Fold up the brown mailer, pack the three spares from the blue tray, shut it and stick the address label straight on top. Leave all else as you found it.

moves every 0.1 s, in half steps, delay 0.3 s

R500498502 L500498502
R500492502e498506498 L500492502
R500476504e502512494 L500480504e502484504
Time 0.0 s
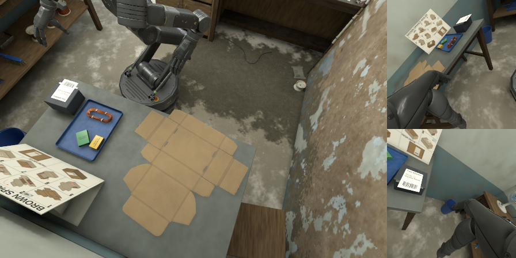C566 R341682450500600500428500430096t515488623i521606624m504606625r487607622l472604602e299637521 L492696429500600500572500570096t515512623i521394624m504394625r487393622l472396602e452615412

R502460504498500502500e504508494 L500464504498500500500e504464508
R502446506e508498496 L502450504e502450510
R502442504e512494498 L502442504e496446512
R500444502e512490498 L500442504e494446512
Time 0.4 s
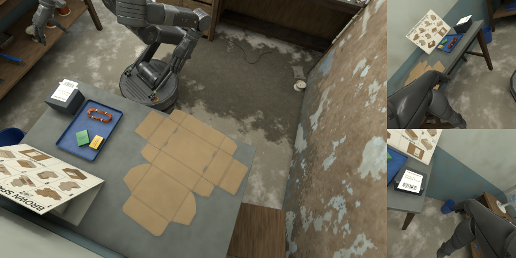C566 R341679450500600500428500430096t515488623i521606624m504606625r487607622l472604602e299638520 L492693429500600500572500570096t515512623i521394624m504394625r487393622l472396602e452614413

R498452502e512486500 L498448502e496448512
R498456502e510486500 L498454500e498452510
R498460500e512492498 L498456500e498454508
R498464500500500498500e512496498 L498458500e498454506
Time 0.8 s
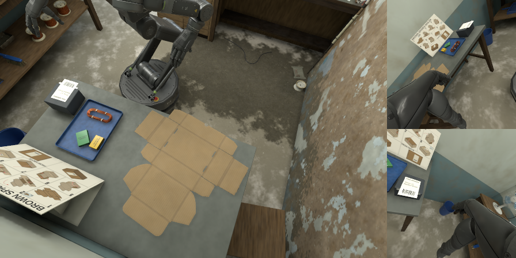C566 R342667451499600499428499430096t515488623i521606624m504606625r487607622l472604602e301636520 L492682429500600499572500570096t515512623i521394624m504394625r487393622l472396602e451603415

R498476500e512508496 L498470502e502462504
Re510522492 L498486502e500482498
hold
R498500500 L498498500502500500500
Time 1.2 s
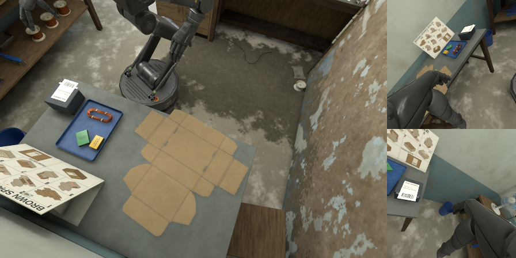C566 R341659450500600499428500431096t515488623i521606624m504606625r487607622l472604602e304634520 L492674429500600499572500569096t515512623i521394624m504394625r487393622l472396602e451593417

hold
hold
hold
B500501500
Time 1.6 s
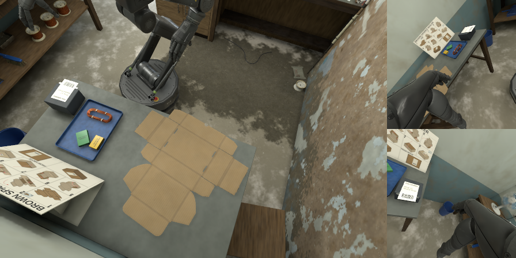C566 R341659450500600499428500431096t515488623i521606624m504606625r487607622l472604602e305638519 L492673429500600500572500570096t515512623i521394624m504394625r487393622l472396602e451591417

B500505501
B499510502
R502498500 B499514503
B499519504
B498523504
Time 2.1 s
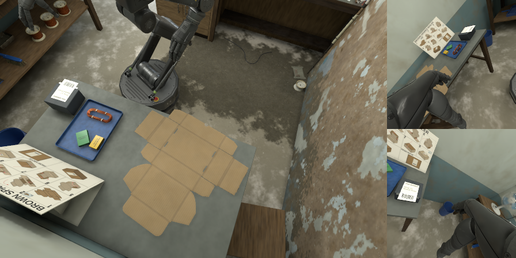C566 R341659450500600499428500430096t515488623i521606624m504606625r487607622l472604602e305637518 L492673429501600500572500570096t515512623i521394624m504394625r487393622l472396602e451591416

B498528505
B498532506
B497536507
B497540507
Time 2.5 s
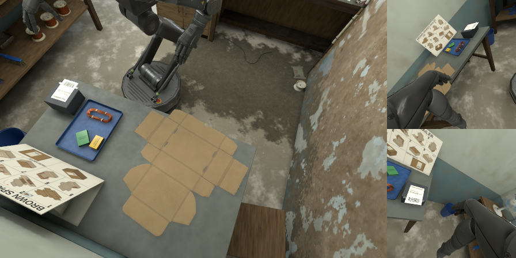C566 R348659444500600499429500430096t515488623i521606624m504606625r487607622l472604602e311637512 L499673424500600500571500570096t515512623i521394624m504394625r487393622l472396602e458591411

B497543508
B497547509
B496549510
L500498502 B496552510
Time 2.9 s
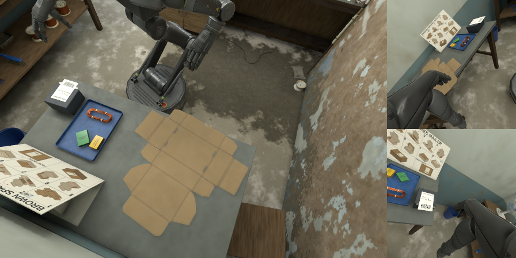C566 R362659432500600499430500428096t515488623i521606624m504606625r487607622l472604602e323637500 L513673415500600500570500572096t515512623i521394624m504394625r487393622l472396602e472591402

B496555510
B496558511
B496560511
B495561512
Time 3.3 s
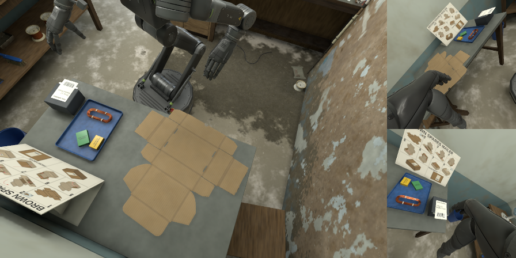C566 R381659416500600499432500426096t515488623i521606624m504606625r487607622l472604602e341637483 L533673404500600500568500574096t515512623i521394624m504394625r487393622l472396602e492591389

B495562512
B495562512
B495563512
B495564512
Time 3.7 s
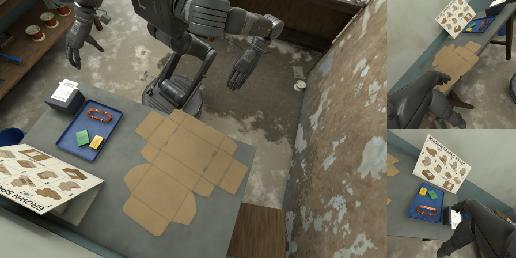C566 R405659398500600499435500424096t515488623i521606624m504606625r487607622l472604602e362637463 L557673390500600500565500576096t515512623i521394624m504394625r487393622l472396602e517591375

B496563512
B496562512
B495561512
B495560511
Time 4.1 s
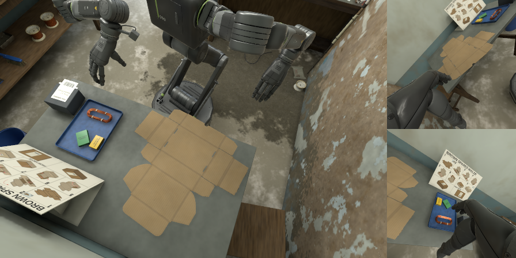C566 R430659379500600499438500422096t515488623i521606624m504606625r487607622l472604602e385637443 L583673378500600500562500578096t515512623i521394624m504394625r487393622l472396602e543591360

B496558511
B496557511
B496554510
B496552509
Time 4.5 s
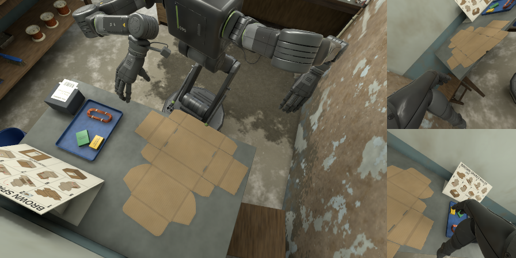C566 R456659362500600499441500419096t515488623i521606624m504606625r487607622l472604602e409637424 L609673366500600500559500581096t515512623i521394624m504394625r487393622l472396602e570591347

B496548509
B497546509
B497543508
B497538507
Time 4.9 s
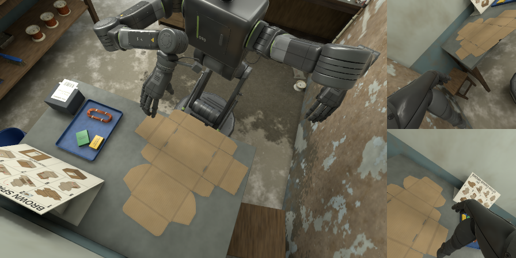C566 R480659347500600499443500418096t515488623i521606624m504606625r487607622l472604602e430637408 L632673356500600500557500582096t515512623i521394624m504394625r487393622l472396602e593591336

B498534507
B498531506
B498527505
B498522504
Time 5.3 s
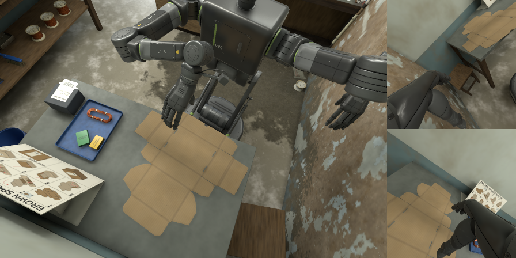C566 R499659336500600499445500416096t515488623i521606624m504606625r487607622l472604602e447637396 L650673349500600500555500584096t515512623i521394624m504394625r487393622l472396602e612591328

B499517503
B499512502
B500508502
hold
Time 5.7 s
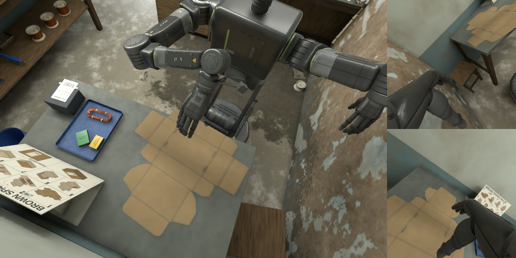C566 R511659330500600499447500415096t515488623i521606624m504606625r487607622l472604602e458637388 L662673345500600500553500585096t515512623i521394624m504394625r487393622l472396602e624591323

hold
hold
hold
hold
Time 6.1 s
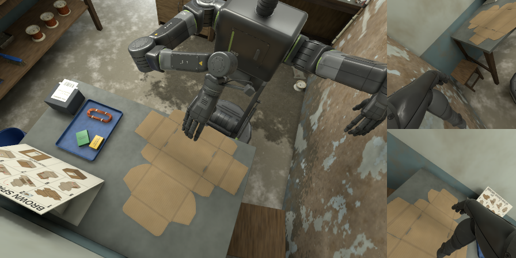C566 R514659328500600499447500415096t515488623i521606624m504606625r487607622l472604602e462637386 L666673343500600500553500585096t515512623i521394624m504394625r487393622l472396602e628591322

E499501
E484514
E456539
E422569
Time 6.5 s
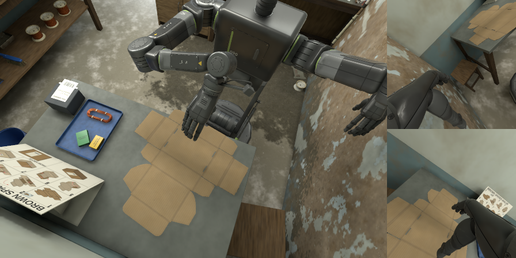C566 R514659328500600499447500415096t515488623i521606624m504606625r487607622l472604602e462637386 L665673343500600500553500585096t515512623i521394624m504394625r487393622l472396602e628591322

E393594
E379606
E381604
E400588
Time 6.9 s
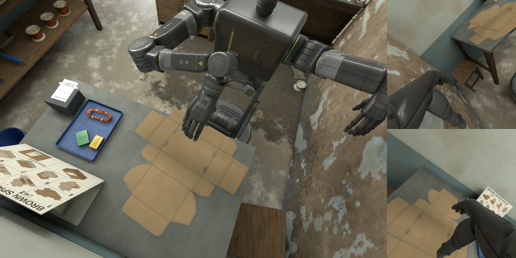C566 R514659328500600499447500415096t515488623i521606624m504606625r487607622l472604602e462637386 L666673343500600500553500585096t515512623i521394624m504394625r487393622l472396602e628591322

E433559
hold
hold
hold
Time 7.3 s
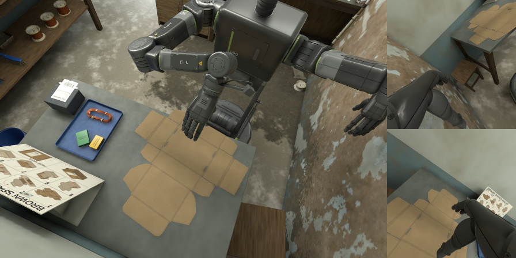C566 R514659328500600499447500415096t515488623i521606624m504606625r487607622l472604602e462637386 L666673343500600500553500585096t515512623i521394624m504394625r487393622l472396602e628591322

hold
hold
hold
hold
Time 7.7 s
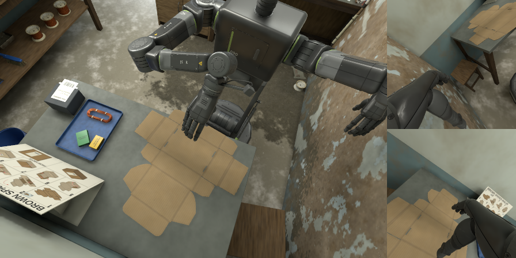C566 R514659328500600499447500415096t515488623i521606624m504606625r487607622l472604602e462637386 L666673343500600500553500585096t515512623i521394624m504394625r487393622l472396602e628591322

Lm500503500
Li498500500m500520498r500513502l500503502
Li496500500m500547483r501546492l502524507
Li495500500m502555459r502561468l506556494
Lm503538454r502549450l507560465
Li498500500m502515468r502521458l504537454
Ll501508467
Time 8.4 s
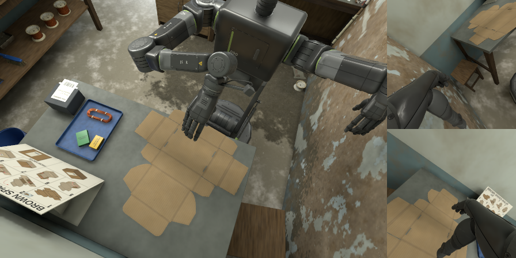C566 R514659328500600499447500415096t515488623i521606624m504606625r487607622l472604602e462637386 L666673343500600500553500585091t515512623i519394624m504418622r488412623l472403606e628591322

Ll500499486
Lm500500499r500499495l501499495
Rm500497500
Ri498500500m500480498r500487501l500497502
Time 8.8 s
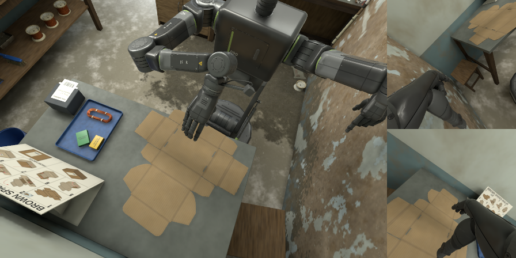C566 R514659328500600499447500415096t515488623i521606624m504606625r487607622l472604602e462637386 L666673343500600500553500585072t515512623i516395624m506456576r490461571l478462565e628591322

Ri496500500m501453483r500460494l502476507 Ll500500499
Ri495500500m502445459r502439468l506444494
Rm502461454r503450451l507440465
Ri498500500m501485468r502476457l504463454
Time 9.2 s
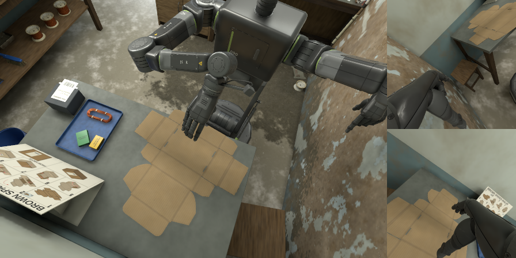C566 R514659328500600499447500415096t515488623i521606624m504600625r487604622l472604603e462637386 L666673343500600500553500585072t515512623i515395624m506456575r490460567l479461560e628591322

Rr501495479l501492467
Rm500500496l500501486
Rr500500495l501501495
Rr500501495
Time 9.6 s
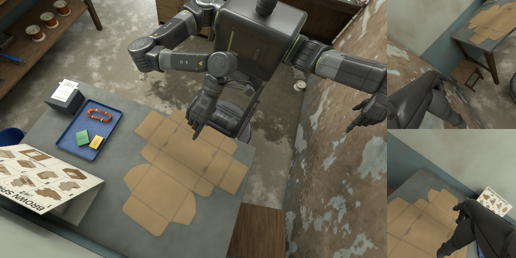C566 R514659328500600499447500415071t515488623i516604624m506544578r490540577l479538574e462637386 L666673343500600500553500585072t515512623i515395624m506456575r490460566l479461559e628591322

Rr500500498
Rr500501499l500500499 L500496504501500497500
L501496506502500496500
L501494506504502495500
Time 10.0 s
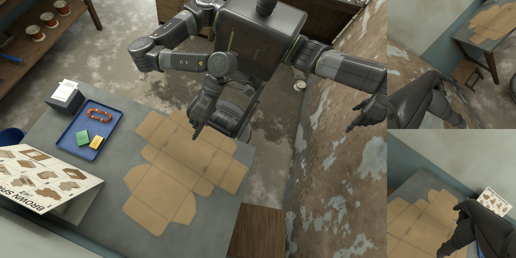C566 R514659328500600499447500415072t515488623i515606624m506544574r490540568l479539560e462637386 L666673343500600500553500585072t515512623i515395624m506456575r490460566l479461559e628591322

L504494507506502494500e488512489
L507492507507502493500e486516485
L508492509508502490500e484516486
L506490510510502489500e483516487
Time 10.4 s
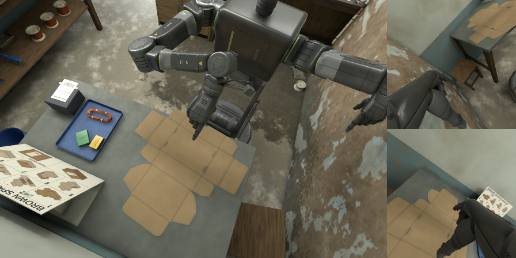C566 R514659328500600499447500415072t515488623i515606624m506544574r490540567l479539559e462637386 L666672344502600502553497585072t515512623i515394624m506456575r490460566l479461559e627591321

L507488512510504489500e481518484
L507488512511504488500e479520485
L510486513512504485500e476522484
L510484513514504484500e475528483
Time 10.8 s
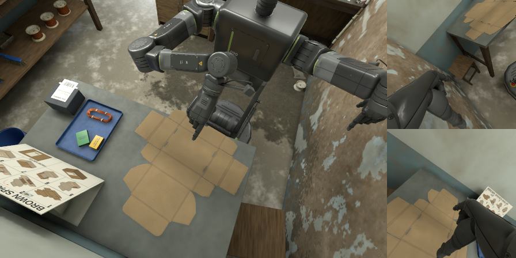C566 R514659328500600499447500415072t515488623i515606624m506544574r490540567l479539559e462637386 L668671346509599508554489583072t515512623i515394624m506456575r490460566l479461559e624595319

L508484514516506483500e471534480
L508482514517506482500e471538480
L510480513517506482500e468538480
L509478511519506481500e471542483
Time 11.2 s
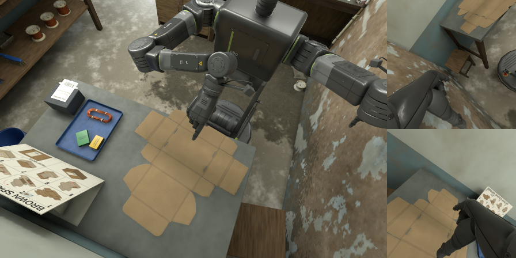C566 R514659328500600499447500415072t515488623i515606624m506544574r490540567l479539559e462637386 L671669348519597516555476580072t515512623i515394624m506456575r490460566l479461559e619599315

L509478511521506480500e467550481
L508474509522508479500e466552483
L505474508522510479500e463558483
L505472508524510478500e465562486
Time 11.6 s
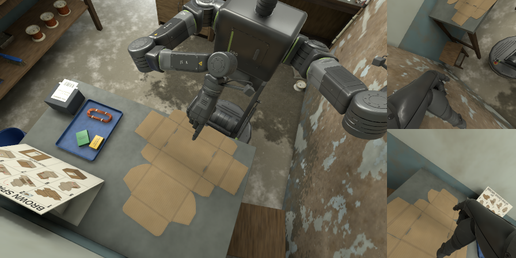C566 R514659328500600499447500415072t515488623i515606624m506544574r490540567l479539559e462637386 L673665351532591527554459574072t515512623i515394624m506456575r490460566l479461559e613607311

L504472507526510477500e467570488
L502472503526510477500e469574491
L501472502527510476500e466576495
L497472499529512475500e469582500
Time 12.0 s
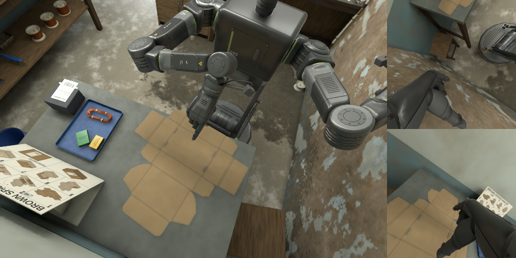C566 R514659328500600499447500415072t515488623i515606624m506544574r490540567l479539559e462637386 L675659353547580538551440562072t515512623i515394624m506456575r490460566l479461559e606619308

L496472498530512477500e469584503
L494472494532514475500e470588509
L493474493532514475500e473592514
L489476490534514474500e478598521
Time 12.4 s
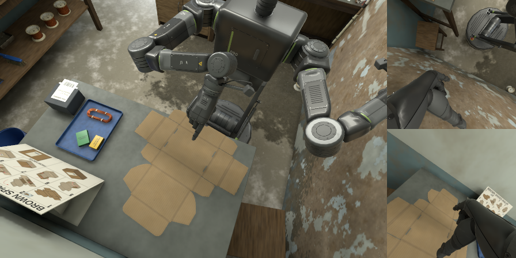C566 R514659328500600499447500415072t515488623i515606624m506544574r490540567l479539559e462637386 L676653353563561548543421545072t515512623i515394624m506456575r490460566l479461559e599635307

L486478490535514476500e479600527
L483482487537514477500e482598535
L481486484537516477500e484602543
L479492485537516477500e491602550
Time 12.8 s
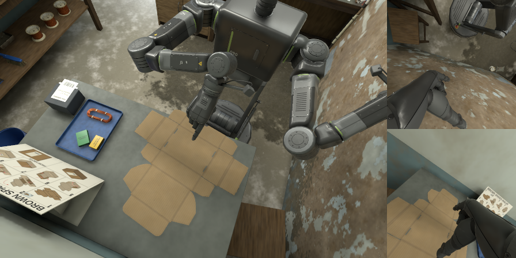C566 R514659328500600499447500415072t515488623i515606624m506544574r490540567l479539559e462637386 L675647351577537553530407521072t515512623i515394624m506456575r490460566l479461559e593653310

L478496483540516477500e494602558
L475500483542516476500e497600568
L475504483543516478500e502596574
L474510485543516478500e506590581
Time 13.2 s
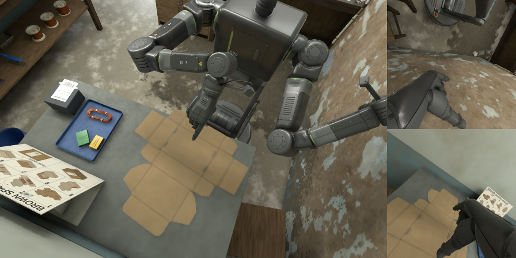C566 R514659328500600499447500415072t515488623i515606624m506544574r490540567l479539559e462637386 L672644347586509550515401493072t515512623i515394624m506456575r490460566l479461559e590674318

L473516486544516480500e511586590
L471520487544514480500e515580596
L472524489545514481500e519570603
L474526481553522486500e529564604
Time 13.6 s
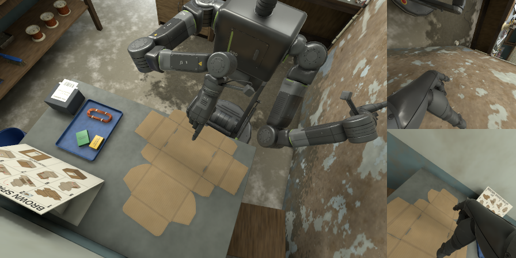C566 R514659327500600499447500415072t515488623i515606624m506544574r490540567l479539559e462637385 L667644343591481538497408462072t515512623i515394624m506456575r490460566l479461559e590694333

L476518454564534498500e547550586
L478504422571542508500e558530548
L477490406570542513500e562510509
L472486402570542513500e561500488
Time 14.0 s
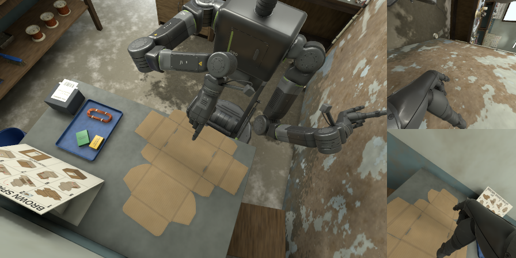C566 R514659328500600499447500415072t515488623i515606624m506544574r490540567l479539559e462637386 L661648338590460516479427435072t515512623i515394624m506456575r490460566l479461559e594709354

L465488402574540508500e559496482
L457492404578538501500e560494479
L450498411584536495500e560492479
L443506420585532489500e559490482
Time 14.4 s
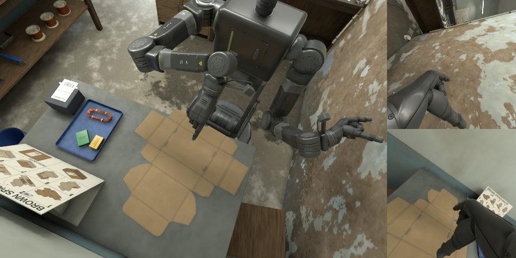C566 R514659328500600499447500415072t515488623i515606624m506544574r490540567l479539559e462637386 L656648318591471470460463416072t515512623i515394624m506456575r490460566l479461559e606713359

L439514425590530482500e559486482
L436524431593526475500e560484484
L433532438595524467500e560482484
L422540443595524455500e560478484
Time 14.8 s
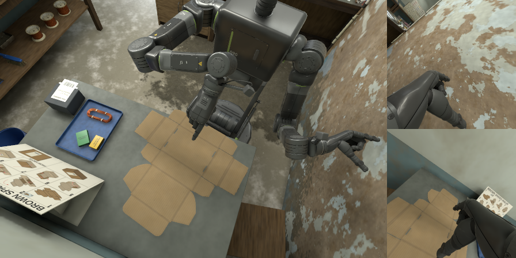C566 R514659328500600499447500415072t515488623i515606624m506544574r490540567l479539559e462637385 L646650298579497438439513422072t515512623i515394624m506456575r490460566l479461559e618712355

L401542444585530443500e559474482
L375532446551544438500e548474482
L345520455511562446500e532478483
L319514471484580463500e517484482
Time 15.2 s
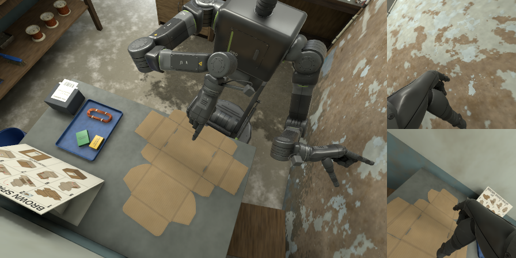C566 R514659328500600499447500415072t515488623i515606624m506544574r490540567l479539559e462637385 L631658284570524433439569461072t515512623i515394624m506456575r490460566l479461559e630708352

L302520491475594475500e512484481
L298538515479600482500e513486483
L302558538488602484500e513484483
L306572555496604482500e509482480
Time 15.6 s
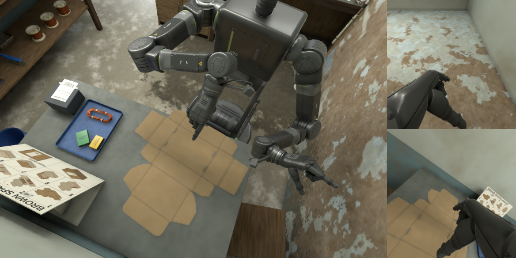C566 R514659328500600499447500415072t515488623i515606624m506544574r490540567l479539559e462637386 L600663274548512413464593494072t515512623i515394624m506456575r490460566l479461559e637703348

L318568556502600477500
L345548542503586475500
L373524523502568473500e493482469
L394508507498556471500e488484470
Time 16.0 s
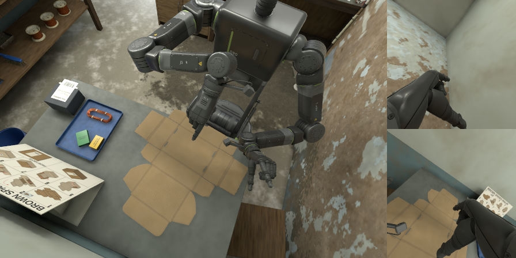C566 R514659328500600499447500415072t515488623i515606624m506544574r490540567l479539559e462637386 L557675279481502402477597506072t515512623i515394624m506456575r490460566l479461559e638701344

L409502502498548471500e488484472
L422502499498544471500e488480472
L430506501499540468500e486480473
L439510500501538467500e486480473
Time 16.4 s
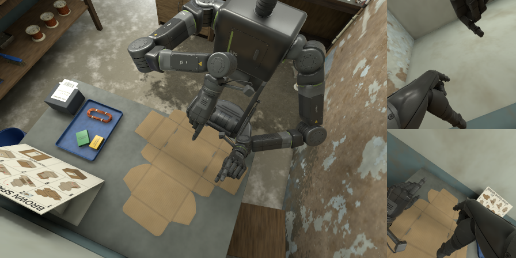C566 R514659328500600499447500415072t515488623i515606624m506544574r490540567l479539559e462637385 L528683285438512422502599513072t515512623i515394624m506456575r490460566l479461559e636697339

L449514501503534467500e486480473
L457516499505532466500e486480473
L467518499505528466500e485480476
L476518499508526467500e486480478
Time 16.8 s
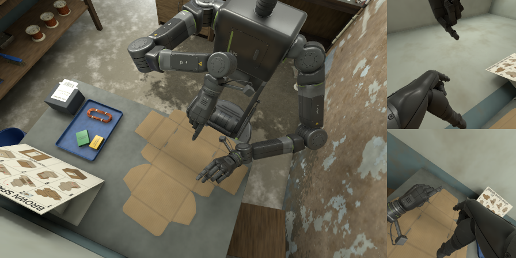C566 R514659328500600499447500415072t515488623i515606624m506544574r490540567l479539559e462637386 L513687286423527442527596509072t515512623i515394624m506456575r490460566l479461559e633694333

L482520497508524467500e485478479
L489522497508520467500e486482478
L495522496508518467500e488482481
L502520496508516467500e488482484
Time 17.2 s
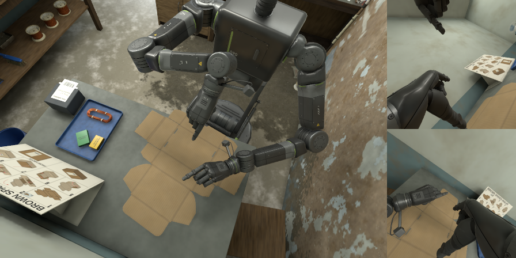C566 R514659327500600499447500415072t515488623i515606624m506544574r490540567l479539559e462637386 L506692286422548459550586504072t515512623i515394624m506456575r490460566l479461559e630690329

L507518496509516469500e488480484
L511520495509514469500e489482483
L514516496508512471500e489482483
L518514496508508471500e490484485
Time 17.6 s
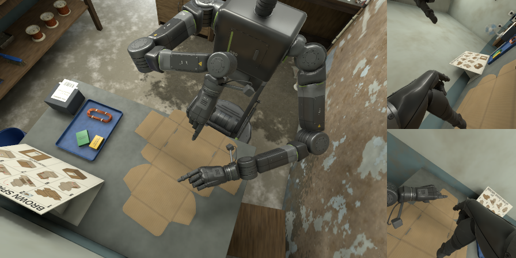C566 R514659327500600499447500415072t515488623i515606624m506544574r490540567l479539559e462637386 L505698285431567472570572501072t515512623i515394624m506456575r490460566l479461559e627686325

L520512495508508471500e492484486
L523510495506508472500e490484487
L524508497509506476500e491484489
L524504497509504476500e492484491
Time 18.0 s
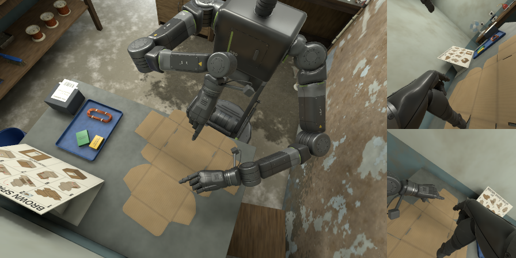C566 R514659327500600499447500415072t515488623i515606624m506544574r490540567l479539559e462637385 L508703284445582482583556498072t515512623i515394624m506456575r490460566l479461559e625683322

L524504497507504477500e491486489
L524502497506504480500e492488491
L524502497506504480500e494488490
L522498498507502481500e492488491
